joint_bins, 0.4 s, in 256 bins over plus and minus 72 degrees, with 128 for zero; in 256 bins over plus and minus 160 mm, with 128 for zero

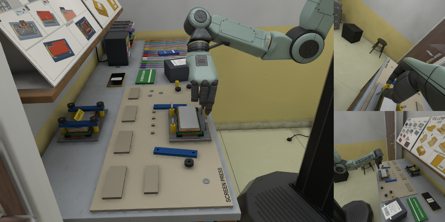R joints 21 9 101 42 -106 -79, 512 -26 105, 2 5 -100, 33 94 5, 2, tips 19 41 148, 22 72 150, 9 53 77, -13 50 69. Torso joints 731. Base. Camera 853 602 504, -28 -82 -50, -94 34 -3

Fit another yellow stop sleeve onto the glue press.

129 128 126 129 129 127 0 128 128 128 128 128 128 128 128 128 128 128 128 128 128 128 128
